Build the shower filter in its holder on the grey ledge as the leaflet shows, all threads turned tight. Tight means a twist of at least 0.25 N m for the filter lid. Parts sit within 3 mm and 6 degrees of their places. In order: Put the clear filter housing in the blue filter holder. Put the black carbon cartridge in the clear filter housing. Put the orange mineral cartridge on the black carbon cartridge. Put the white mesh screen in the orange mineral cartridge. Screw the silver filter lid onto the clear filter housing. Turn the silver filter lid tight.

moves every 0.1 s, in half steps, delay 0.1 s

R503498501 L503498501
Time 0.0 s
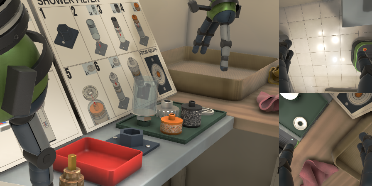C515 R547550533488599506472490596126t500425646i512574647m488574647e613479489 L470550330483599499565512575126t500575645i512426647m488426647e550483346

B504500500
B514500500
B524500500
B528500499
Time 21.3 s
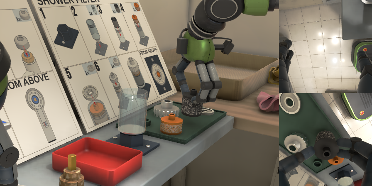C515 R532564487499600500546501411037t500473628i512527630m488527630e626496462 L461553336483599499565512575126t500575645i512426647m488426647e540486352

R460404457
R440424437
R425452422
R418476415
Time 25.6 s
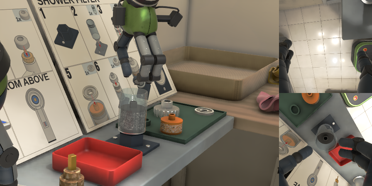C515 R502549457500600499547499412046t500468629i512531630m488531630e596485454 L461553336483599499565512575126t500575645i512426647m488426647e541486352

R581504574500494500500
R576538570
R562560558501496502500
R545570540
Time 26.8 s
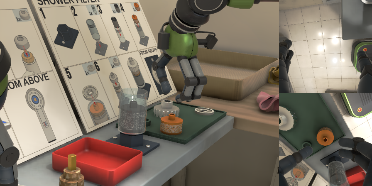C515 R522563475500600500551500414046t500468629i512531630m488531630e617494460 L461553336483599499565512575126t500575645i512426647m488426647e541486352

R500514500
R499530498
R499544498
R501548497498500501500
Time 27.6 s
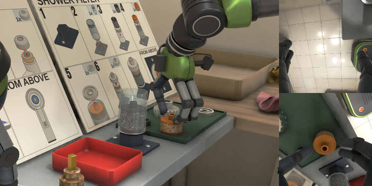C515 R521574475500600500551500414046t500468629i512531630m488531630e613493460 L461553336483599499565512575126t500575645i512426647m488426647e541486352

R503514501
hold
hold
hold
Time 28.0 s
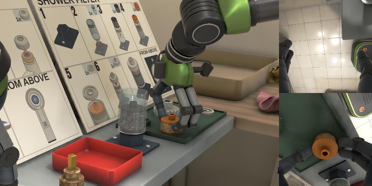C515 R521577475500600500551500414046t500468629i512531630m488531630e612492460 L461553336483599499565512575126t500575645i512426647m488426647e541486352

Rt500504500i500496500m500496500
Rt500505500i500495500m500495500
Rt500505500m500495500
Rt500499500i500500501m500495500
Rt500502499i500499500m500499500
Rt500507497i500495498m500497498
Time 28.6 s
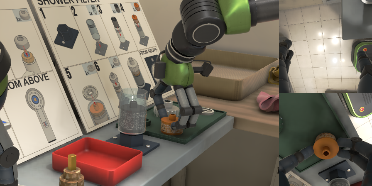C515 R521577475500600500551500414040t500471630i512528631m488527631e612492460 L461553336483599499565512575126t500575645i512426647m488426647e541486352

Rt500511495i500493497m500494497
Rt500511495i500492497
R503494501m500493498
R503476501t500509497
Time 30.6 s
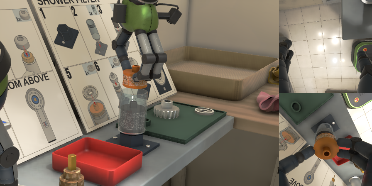C515 R501549456500600500552500415037t500473628i512528630m488527630e596485453 L461553336483599499565512575126t500575645i512426647m488426647e541486352

R501506504494500499500
R501510504494500499500
R501514504
R501518502
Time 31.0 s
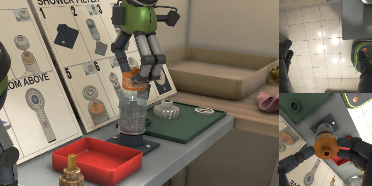C515 R501550456500600498552498415037t500473628i512528630m488527630e595485454 L461553336483599499565512575126t500575645i512426647m488426647e541486352

R503520501
R503518501
R503514501
R503508501
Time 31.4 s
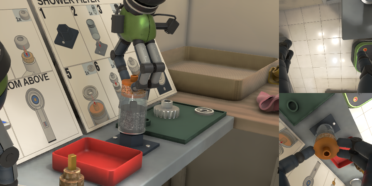C515 R500554456501600497552497415037t500473628i512528630m488527630e595485454 L461553336483599499565512575126t500575645i512426647m488426647e541486352

Rm500492496
hold
hold
Rt500504499i500496499m500496499
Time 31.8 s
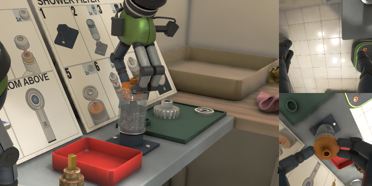C515 R500555456501600497552498415037t500473628i512528630m488527630e594485454 L461553336483599499565512575126t500575645i512426647m488426647e541486352

Rt500501500i500500501m500500501
Rt500499500i500502500m500501500
Rt500498500i500503500m500503500
Rt500497499i500503499
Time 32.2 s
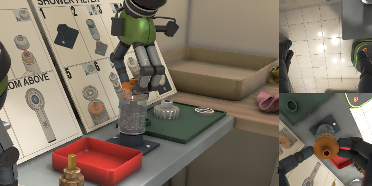C515 R500555456500600497552498415040t500471629i512529631m488528631e594485454 L461553336483599499565512575126t500575645i512426647m488426647e541486352

Rm500502500
Rt500498500i500501500m500502500
hold
R503484501t500499501
R504460502
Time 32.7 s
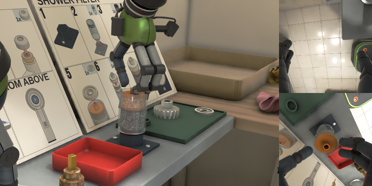C515 R500555456500600497552498415046t500468629i512532630m488531631e594485454 L461553336483599499565512575126t500575645i512426647m488426647e541486352

R516442518
R541442548
R563458578
R576478598500502500500
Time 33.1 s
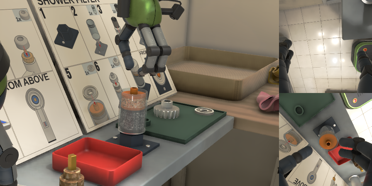C515 R504546461500600497552498415046t500468629i512532630m488531631e598487455 L461553336483599499565512575126t500575645i512426647m488426647e541486352

R582492604502504499500
R584498607502504499500
R583500606502504499500
R582504607503504501500
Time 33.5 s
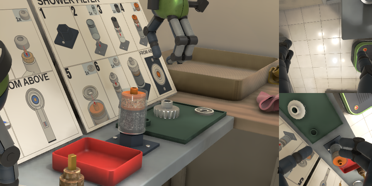C515 R518544479500600498550498414046t500468629i512532630m488531631e611492461 L461553336483599499565512575126t500575645i512426647m488426647e541486352

R579516603503504501500
R580534601503504501500
R574554592502504499500
R565570582503504501500
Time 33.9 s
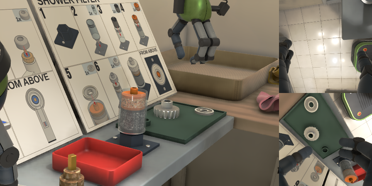C515 R531548496500600498549499413046t500468629i512532630m488531631e623495463 L461553336483599499565512575126t500575645i512426647m488426647e540486352

R555574569
R547570558503502501500
R538558547
R531546537
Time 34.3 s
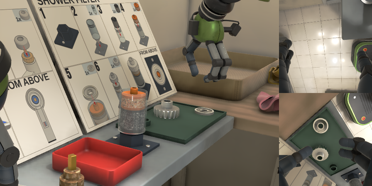C515 R540561508500600499547499412046t500468629i512532630m488531631e630496464 L461553336483599499565512575126t500575645i512426647m488426647e540486352

R521530525
R513514513500502500500
hold
hold
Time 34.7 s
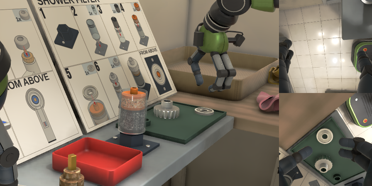C515 R544566512500600499546499411046t500468629i512532630m488531631e631496464 L461553336483599499565512575126t500575645i512426647m488426647e540486352

hold
R500514500
R497530499501500502500
R497546499
R497550499
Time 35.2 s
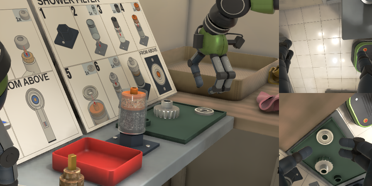C515 R543568512500600500546500411046t500468629i512532630m488531631e630496464 L461553336483599499565512575126t500575645i512426647m488426647e540486352

R500548500
R503542501
R503534501
R503524501
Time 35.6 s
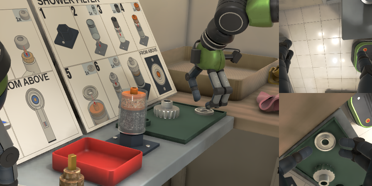C515 R543576512500600500546500411046t500468629i512532630m488531631e628496465 L461553336483599499565512575126t500575645i512426647m488426647e540486352

R503514501
hold
hold
hold
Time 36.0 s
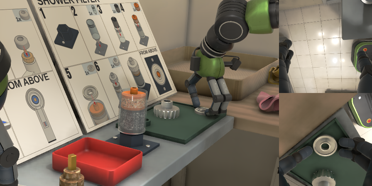C515 R543580512500600500546500411046t500468629i512532630m488531631e627496466 L461553336483599499565512575126t500575645i512426647m488426647e540486352

Rt500504500i500496500m500496500
Rt500505500i500495500m500495500
Ri500495500m500495500
Rt500505500i500495500m500495500
Rt500505500i500495500m500495500
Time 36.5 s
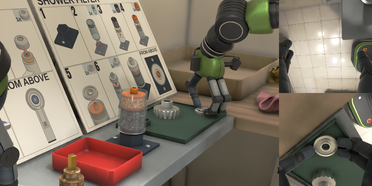C515 R543580512500600500546500411037t500472629i512527630m488527631e627496466 L461553336483599499565512575126t500575645i512426647m488426647e540486352

Rt500502500i500500501m500495500
Rt500501499i500499499m500499499
Rt500503498i500498498m500498498
Ri500497498m500498498
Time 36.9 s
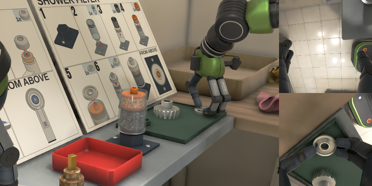C515 R543580512500600500546500411032t500475629i512525630m488524631e627496466 L461553336483599499565512575126t500575645i512426647m488426647e540486352

Rt500505499i500495499m500496499
R503496501t500506499m500495499
Rt500506498i500494499
R503492501t500507497i500494498m500494498
R503480501t500508497i500493498
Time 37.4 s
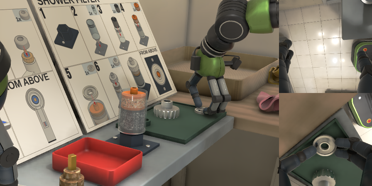C515 R543579512500600500546500411032t500475629i512525631m488524631e627496466 L461553336483599499565512575126t500575645i512426647m488426647e540486352

R502464499t500509496m500493497
R501438497i500493497
R496414493
R487394480i500492497
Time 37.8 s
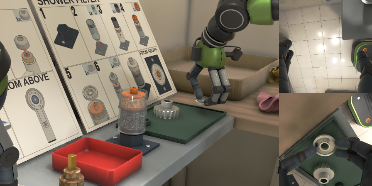C515 R543572512500600500546500411031t500475629i512525631m488524631e629496465 L461553336483599499565512575126t500575645i512426647m488426647e540486352

R475390461t500510495m500492497
R457404437
R442428418
R431460404
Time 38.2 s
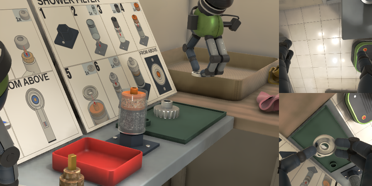C515 R537554505499600500546501411031t500475629i512525631m488524631e629496464 L461553336483599499565512575126t500575645i512426647m488426647e540486352

R425482396
R423494393
R424498390
R425498392
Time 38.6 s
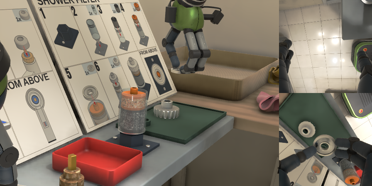C515 R524551487500600500546500411031t500475629i512525631m488524631e620495463 L461553336483599499565512575126t500575645i512426647m488426647e540486352

R427500395
R432500403
R439500413
R449498426500498500500
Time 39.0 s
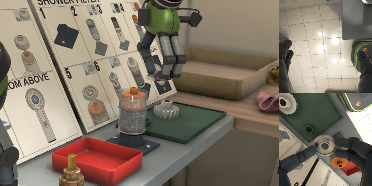C515 R510551469500600500546500411031t500475629i512525631m488524631e607491459 L461553336483599499565512575126t500575645i512426647m488426647e541486352

R456498436
R466498448
R475498461498500501500
R486498478
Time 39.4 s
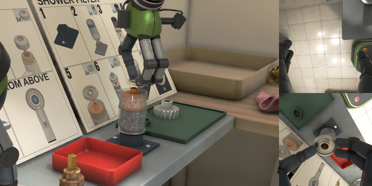C515 R502552458500600501547500412031t500475629i512525631m488524631e597486454 L461553336483599499565512575126t500575645i512426647m488426647e541486352

hold
hold
R503498501
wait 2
R504506499504500502500
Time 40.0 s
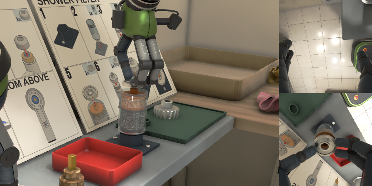C515 R501551456500600500547500412031t500475629i512525631m488524631e594484453 L461553336483599499565512575126t500575645i512426647m488426647e541486352

R503512498507500503500
R503516498
R502514499
R503508501
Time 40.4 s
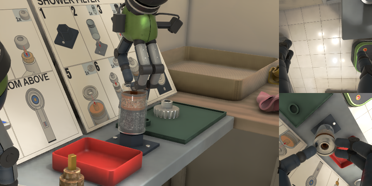C515 R501553455499600503547503412031t500475629i512525631m488524631e594484452 L461553336483599499565512575126t500575645i512426647m488426647e541486352

hold
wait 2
Rt500508496i500494498m500494498
Rt500503499i500498499m500498499
Rt500499500i500501500m500501500
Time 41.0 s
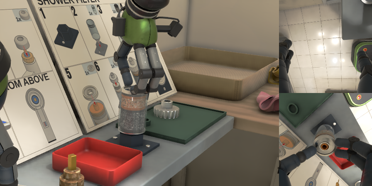C515 R501555455499600503547503412031t500475629i512525631m488524631e594484452 L461553336483599499565512575126t500575645i512426647m488426647e541486352

Rt500498500i500502500m500502500
Rt500496500i500504500m500504500
Rt500496500m500505500
Rt500497500
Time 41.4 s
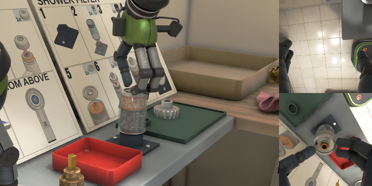C515 R501555455499600503547503412037t500473629i512527631m488526631e594484452 L461553336483599499565512575126t500575645i512426647m488426647e541486352

Rt500498500m500502500
R503496501
R503478501
R503460501
R503448501
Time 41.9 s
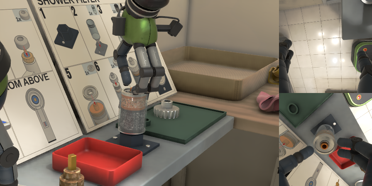C515 R501554455499600503547503412041t500470629i512529631m488529631e594484452 L461553336483599499565512575126t500575645i512426647m488426647e541486352

R503448501
R503462501
hold
hold
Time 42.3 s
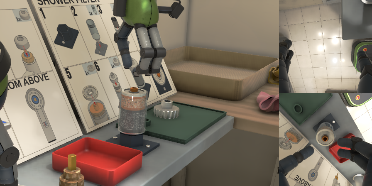C515 R501545455499600503547503412041t500470629i512529631m488529631e595485452 L461553336483599499565512575126t500575645i512426647m488426647e541486352

hold
Rt500499501
Rt500494506i500506505m500505505
Rt500480515i500519514m500519514
Rt500465516i500535516m500534516
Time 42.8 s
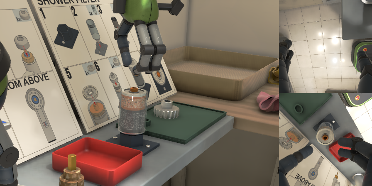C515 R501545455499600503547503412049t500466633i512532634m488532634e595485452 L461553336483599499565512575126t500575645i512426647m488426647e541486352

Rt500466510i500537509m500537509
Ri500524502
Rt500489499i500511499m500512499
Rt500494499
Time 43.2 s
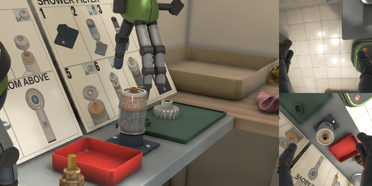C515 R501545455499600503547503412125t500429647i512572647m488572647e595485452 L461553336483599499565512575126t500575645i512426647m488426647e541486352

Rm500501500
R506498506t500504499i500495500m500495500
R514496525500502500500t500512500i500487500m500487500
R524496551497504499500t500511500i500488500m500488500
R535496582497506499500t500511500i500489500m500489500
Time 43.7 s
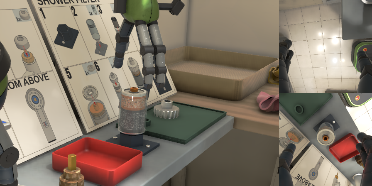C515 R501545457499600503547503412120t500431646i512567647m488568647e596485453 L461553336483599499565512575126t500575645i512426647m488426647e541486352

R544498608494508499500t500511500i500488500m500489500
R550500620493510497500t500511500i500488500m500488500
R552504624493512497500t500511500i500488500m500489500
R550520620493514497500t500511500i500495500m500490500
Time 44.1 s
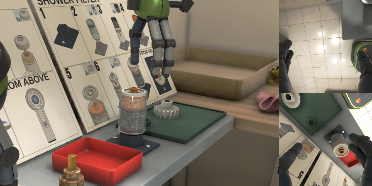C515 R508545473500600500543500410090t500445646i512552647m488553647e602489459 L461553336483599499565512575126t500575645i512426647m488426647e541486352

R548540614493514497500t500504500i500495500m500495500
R540564598493512497500t500504500i500496500m500496500
R536580581494510499500i500498500
R528580565496508498500t500507499i500495500m500494500
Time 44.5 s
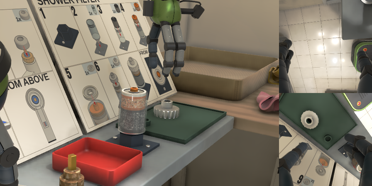C515 R516551493502600495535495407074t500453646i512545647m488545647e607490465 L461553336483599499565512575126t500575645i512426647m488426647e541486352

R524572551497508499500t500502500i500498500m500498500
R519556540t500507499i500493499m500494499
R515544531t500498500i500501500m500502500
R509526518
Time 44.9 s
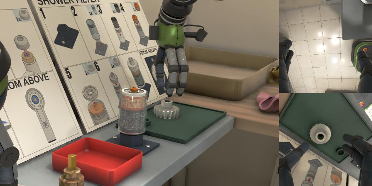C515 R520564502503600492531492405065t500458646i512541646m488540647e607490469 L461553336483599499565512575126t500575645i512426647m488426647e541486352

hold
hold
R503498501
hold
R503500501
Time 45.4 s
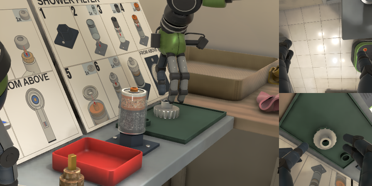C515 R521567505502600493530493405069t500456645i512543647m488543647e606490470 L461553336483599499565512575126t500575645i512426647m488426647e541486352

R500512500
R499526498
R498536497
R499536498
